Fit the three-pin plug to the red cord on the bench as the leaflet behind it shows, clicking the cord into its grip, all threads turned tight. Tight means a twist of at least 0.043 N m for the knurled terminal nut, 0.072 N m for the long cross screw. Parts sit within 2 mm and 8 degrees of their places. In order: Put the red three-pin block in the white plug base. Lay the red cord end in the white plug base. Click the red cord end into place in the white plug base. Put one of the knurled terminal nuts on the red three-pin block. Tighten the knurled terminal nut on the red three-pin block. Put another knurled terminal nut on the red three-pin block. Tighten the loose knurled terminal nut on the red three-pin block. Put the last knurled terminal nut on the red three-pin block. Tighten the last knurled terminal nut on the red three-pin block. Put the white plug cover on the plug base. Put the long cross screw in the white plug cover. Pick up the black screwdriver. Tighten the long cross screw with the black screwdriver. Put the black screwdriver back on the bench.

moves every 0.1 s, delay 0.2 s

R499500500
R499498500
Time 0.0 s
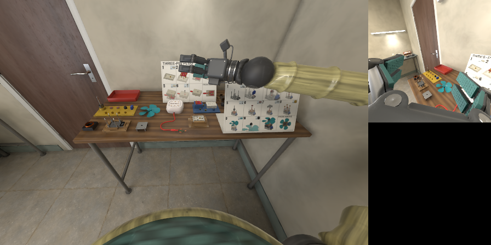C541 R505537370413507548546544577112e666543297

R500494500e500494500
R500488500e500488500
R499483499e500483500
R499479499e499479499
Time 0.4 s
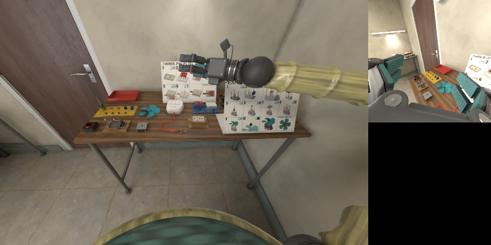C541 R505537370413507548546544577112e666544297

R499475500e499475498
R500476500e499477499
R499479500e500479500
R500480500e500480500
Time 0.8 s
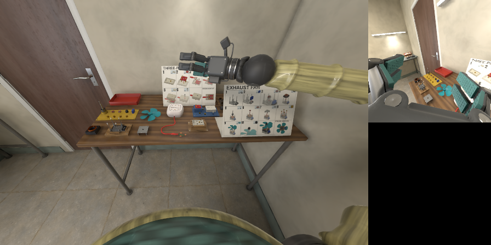C541 R505535370413507548546544577112e666542297

R500480500e500480500
R499479500e500479500
R499480500e500480500
R499481500e500481500
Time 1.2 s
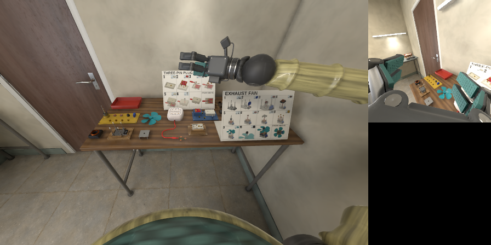C541 R505536370413507548546544577112e666542296

R500481500e500482500
R500482499e500482500
R499481499e500481500
R499481500e500482501
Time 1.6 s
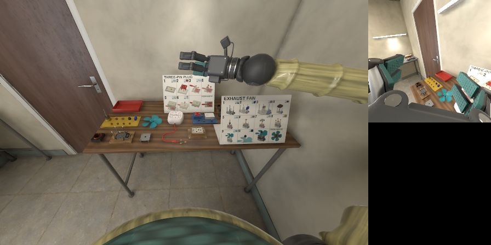C541 R505535370413507548546544577112e666542296

R499480500e500480500
R500480500e500480500
R499479500e500480500
R499481500e500481500
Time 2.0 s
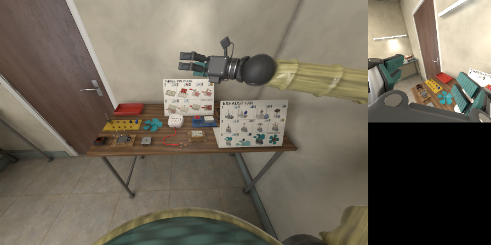C541 R505535370413507548546544577112e666542296

R499482500e500482500
R500483499e501484501
R500487499e501487502
R499493500
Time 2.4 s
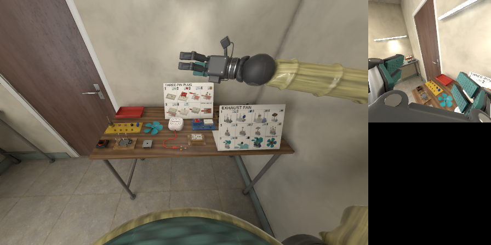C541 R505535370413507548546544577112e666542297

hold
hold
hold
hold
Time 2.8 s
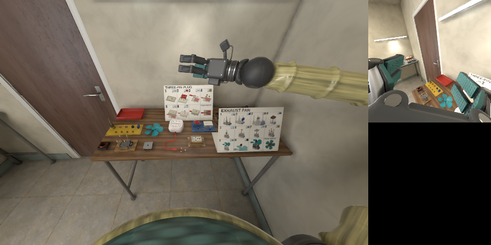C541 R505537370413507548546544577112e666543297

hold
R499500500
R497503500499500499500
R495506500498500499500
R492509501497500498500
R489513502497500498500e493490508
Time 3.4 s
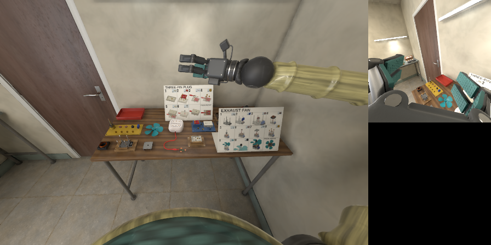C541 R504538370413508548546544577112e666542297

R487516502496499497500e490488510
R485520501494499496500e489487511
R484524502494500496500e487485512
R483527502493501495500e484482514
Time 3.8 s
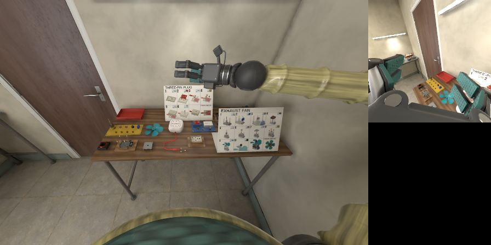C541 R500544371413512547547546575112e663540301

R482530501493501494500e482481515
R482533501492501493500e480480515
R483536501492501493500e478478515
R484538501492502492500e475475515
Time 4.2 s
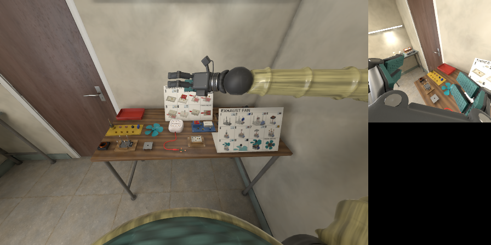C541 R493555372414523546551550570112e657533307

R486540501492503492500e473474516
R488543501491503491500e471473515
R490544501491503490500e468473515
R493545501492504490500e466472513
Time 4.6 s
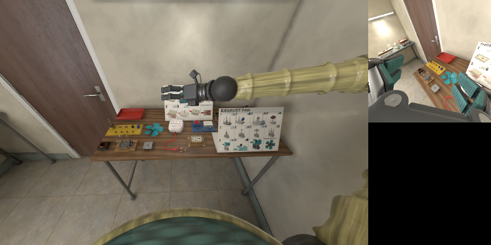C541 R487571372418537544558553562112e647524314

R497545501493505490500e465471512
R501545501493506489500e463471511
R504543502494507488500e461470510
R508542503495507488500e460471508
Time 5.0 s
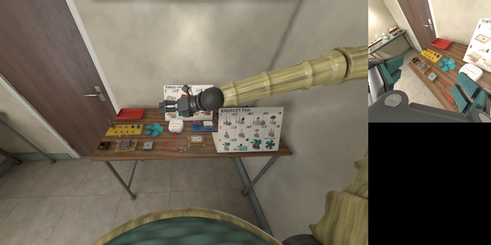C541 R484591373427553543568551553112e633513320

R511540504495508488500e459472507
R515538505496508489500e458472505
R518535505497508489500e458473503
R521532506498508489500e458475502
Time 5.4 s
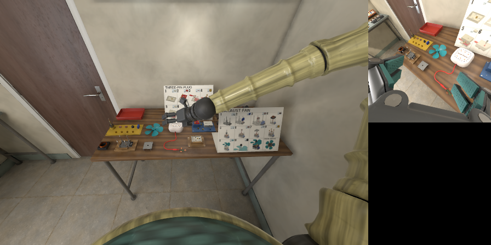C541 R487609375442568545581542541112e618503324

R523528507499509489500e458476500
R524524508500509489500e458478499
R525520508500508490500e459479498
R526517509501508490500e461480497
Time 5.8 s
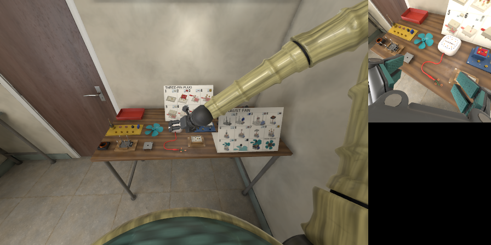C541 R496623377458577548590531530112e601493325

R526514509501508491500e463483497
R526511509502507492500e465485496
R525507509503507492500e467486495
R523505508503506493500e469488495
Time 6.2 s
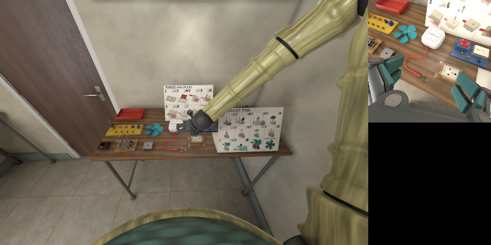C541 R507631381475581553597518519112e586486325

R520503508502506494500e471490496
R519502507502505494500e475491496
R517501506502504495500e478493496
R514499505502504496500e481494496
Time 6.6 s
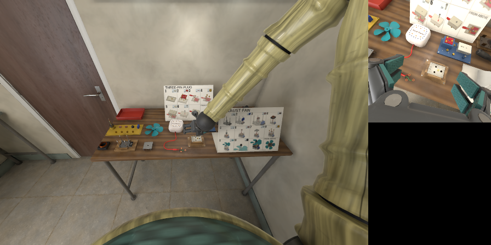C541 R517634385487581558599508511112e575481323

R511499505502503497500e485496497
R508499503502502497500
R506500502501502498500
hold
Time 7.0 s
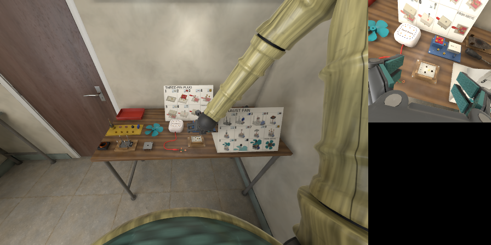C541 R524634388496579561600501505112e567479321

R500500500
hold
hold
hold
R500507502
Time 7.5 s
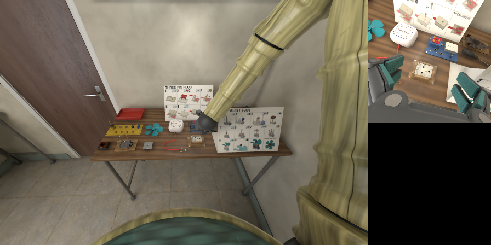C541 R525634388498579561600500504112e566478321

R499517505e501515517
R499530510e502526528
R499537512e504533534
R499533510e505531529
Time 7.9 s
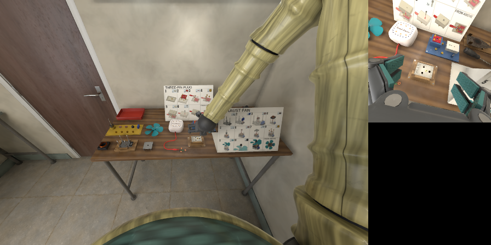C541 R525639390498579561600500504112e566481325

R500522506501500500500e504522519
R500510503
hold
hold
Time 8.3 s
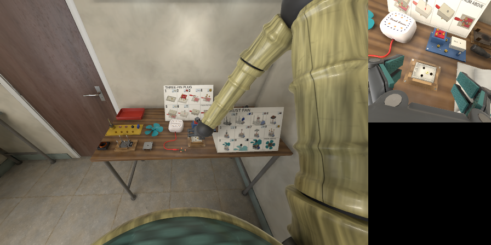C541 R525651393498579562600500504112e567493336

hold
hold
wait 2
R500500506500500500497
R500499515500500500488
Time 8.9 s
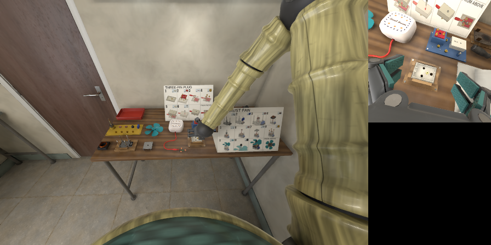C541 R525651393498579562600500504112e567494337

R501499527
R501498537500500500490e490503504
R501498543e486504505
R500498545500500500490e485506506
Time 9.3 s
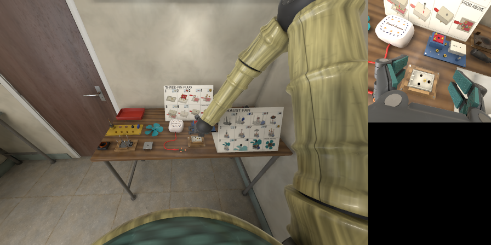C541 R525651402498579562600500504097e567495338

R501498545e485508507
R502498546500500500490e484508507
R502498546e481510508
R501498545500500500494
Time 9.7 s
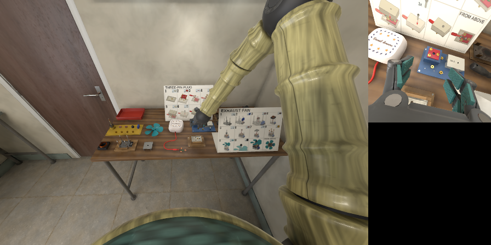C541 R526651421497579561600500504078e560497340

R500502540
R500505534
R501507522
R500506512
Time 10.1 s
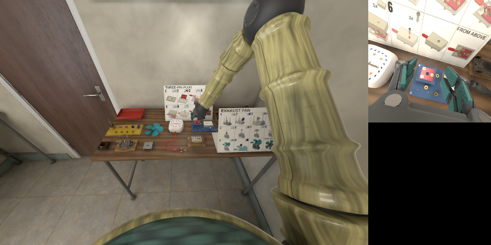C541 R526651440497579561600500504066e552502344

R499504504
hold
hold
hold
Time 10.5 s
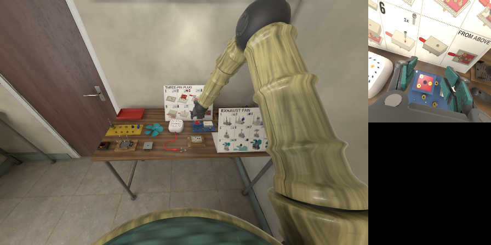C541 R526653445497579561600500504066e549507347

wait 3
R500503501501500499496
R500506503501500499488
R500511505
R500514506
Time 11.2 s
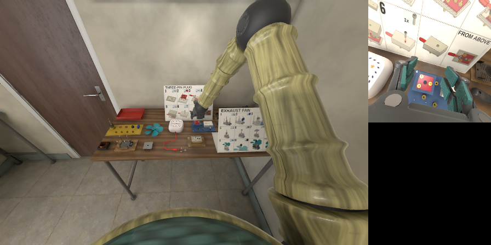C541 R526654445498579562600500504066e550507347

R500514504
R500510502
R500506499
R500504499
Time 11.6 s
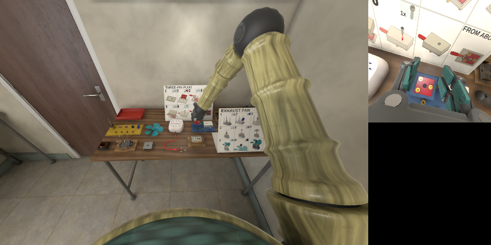C541 R526659447498579562600499504054e550512350

hold
hold
R500499500500500500477
hold
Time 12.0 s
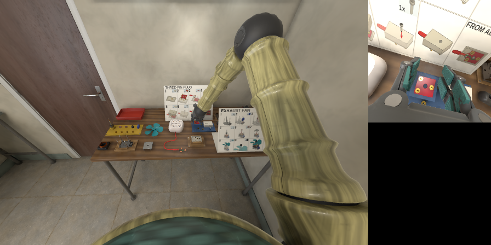C541 R526661447498579562600499504054e551514351

hold
hold
hold
hold
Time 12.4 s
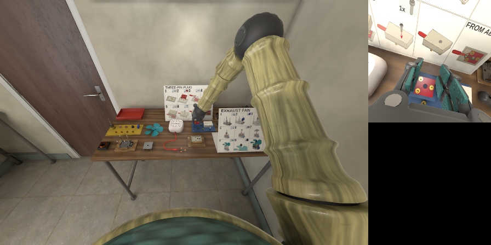C541 R526661447498579562600499504041e552514351

R500497500e497497498
R500492500e495494496
R500485500e494488493
R500480497e493484490
R499474489e494477485
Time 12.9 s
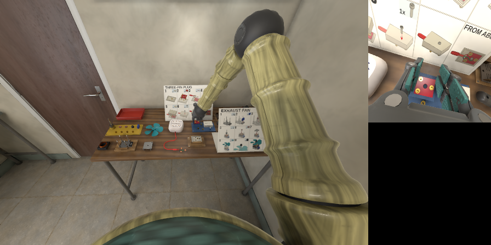C541 R526659447498579562600499504041e551512350

R499472478e498471480
R498481463499500500500e506473481
R498493452e515479485
R498500448
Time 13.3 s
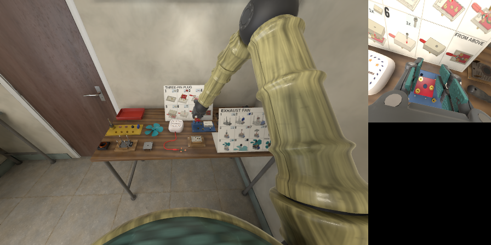C541 R526649440498578562600499504041e550503344

R499501448498500500500
R498500447
R497501449e512490491
R498508461
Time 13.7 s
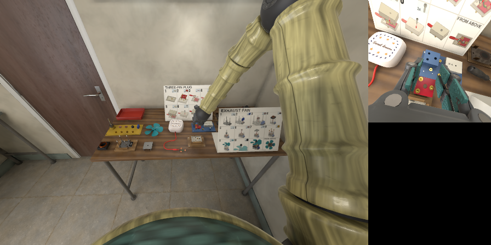C541 R525648418498579561600500504041e557495338

R499516476
R499517490
R500511497499500500500
R500505499
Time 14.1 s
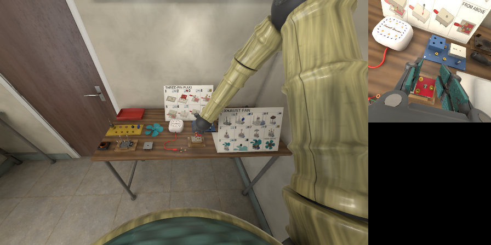C541 R525652404498580560600499504041e563495338

hold
hold
hold
hold
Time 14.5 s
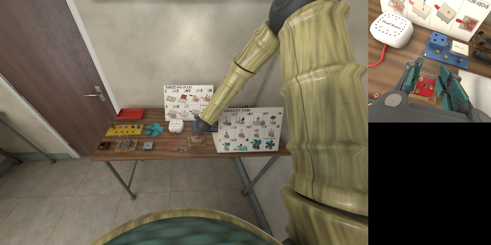C541 R525654403498580560600499504041e564497340

hold
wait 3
R499500500
R499502500
R499504500
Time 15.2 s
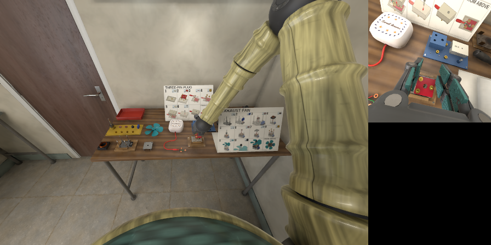C541 R525654403498580560600499504041e564497339

R500506500
R500507500
R500508500
R499509500
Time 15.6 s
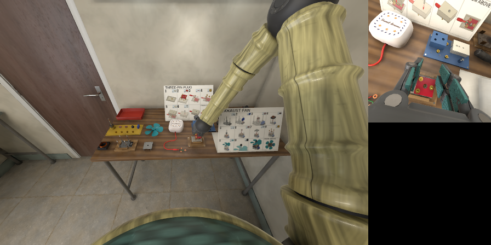C541 R525656404498580560600499504041e564498341

R499508500e498507505
R500506499
R500504499
hold
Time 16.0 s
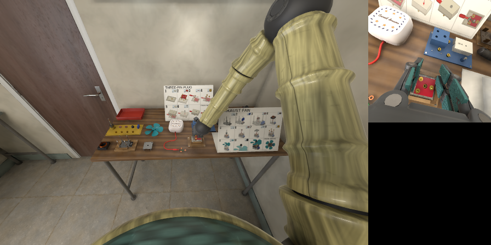C541 R525660404498580560600499504041e564502343

R500501500
hold
hold
hold
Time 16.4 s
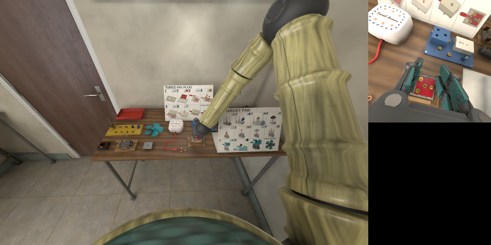C541 R525661404498580560600499504041e564503344

R499500500500499500510
R499500500500499500508
hold
hold
hold
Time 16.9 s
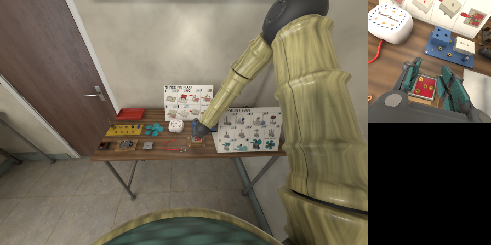C541 R525661404498580560600499505051e565503344

hold
R500496500
R499492499499501500500
R495484496497506503500
R489478493495512506500
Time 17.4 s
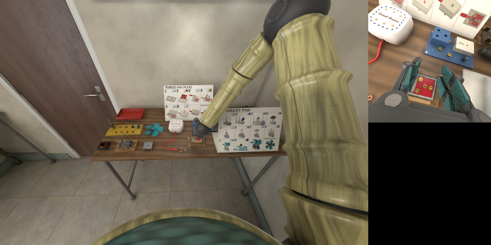C541 R525660404498580560600499505049e565502343

R483483489492520508500e462476482
R478493487490525510500e448481484
R477499488490526509500e445487485
R481500488491524508500e444490484
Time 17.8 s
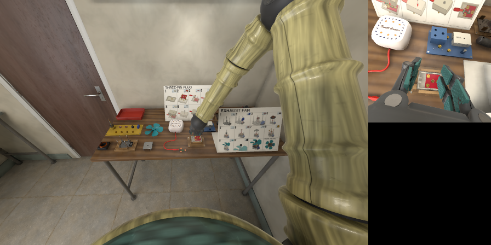C541 R519653400502585552598509482049e556494338

R483500489492522507503e452493486
R482499489493522506503e484499496
R482500489493522505500e510505506
R483502488492524504500
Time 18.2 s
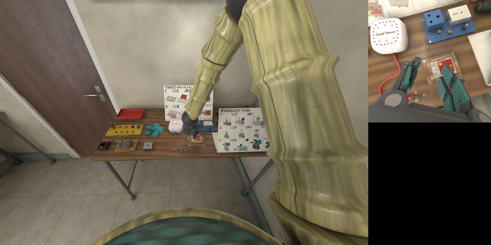C541 R511653395507592539584515449052e535490332

R480501486492528504500
R476500485492531504500
R475500484492532502500
R476501485493532500500
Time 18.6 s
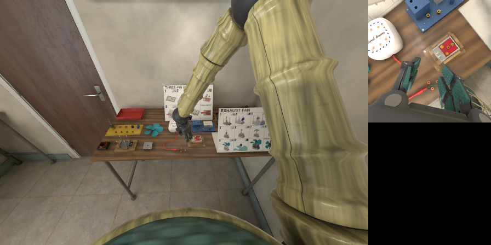C541 R502653389514596525558513419052e539493335

R476501485494532499500
R477505486495530498500
R480513487496526498500
R486518491497518498500
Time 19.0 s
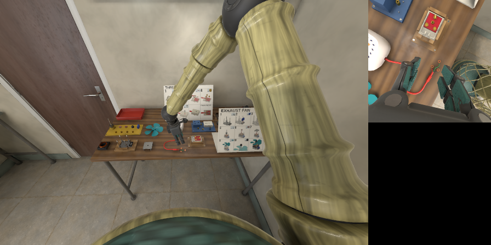C541 R492654383522597507514504401052e536497338

R494516497498509499500
R499510499
hold
hold
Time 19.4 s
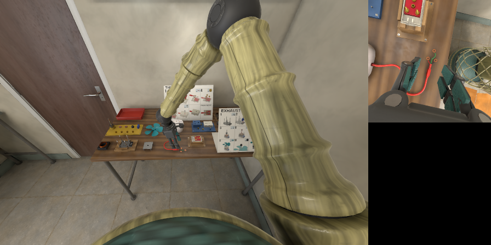C541 R487660380525597497491499400052e529504341

hold
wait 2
R500500500
hold
hold
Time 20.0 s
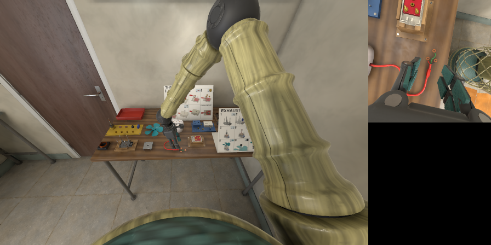C541 R487661380524597498491500400052e529505342

R499503500500500500496
R499507499500499500482
R499512498
R499515498501498500472
R500517499
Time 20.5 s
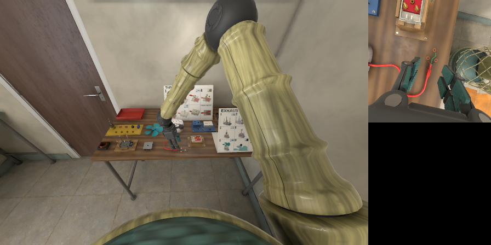C541 R487663380524597498492500400052e528506343

R499516499500499500500
R499514499
R500511499
R500507499
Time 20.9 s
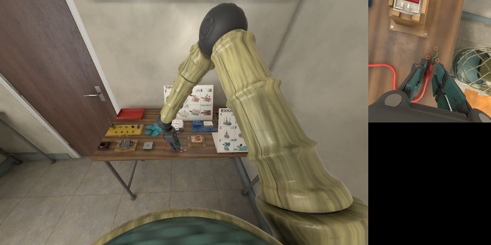C541 R487670379524597498494500400024e525510345

R500504500
R500502500
hold
R500501500500500500476
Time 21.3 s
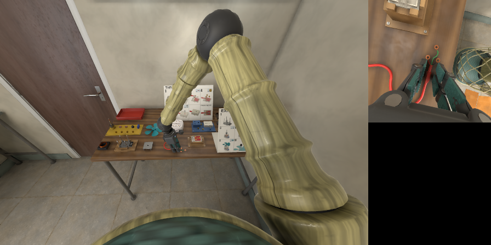C541 R487673379524597498494500400024e524512346

hold
hold
hold
hold
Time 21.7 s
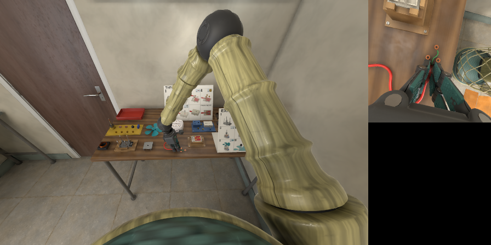C541 R487673379524597498494500400011e524513346

hold
R500497500
R500493500
R500484500
R500476500
R500468500
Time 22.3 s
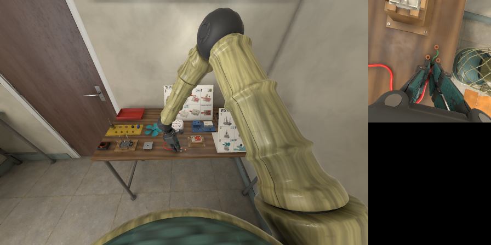C541 R487671379524597498494500400010e524512345

R502467500
R511474508500499500500
R521486516500497500500
R527495522500497500500
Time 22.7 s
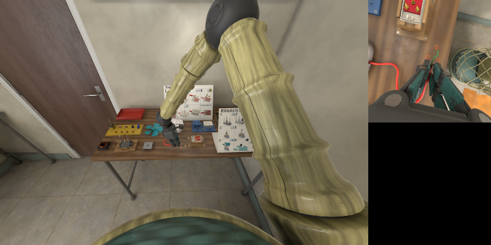C541 R487659379524597499494500400010e529503341

R529499523500497500500
R529499523500497500500
R528500522500496499500
R526502520500497499500
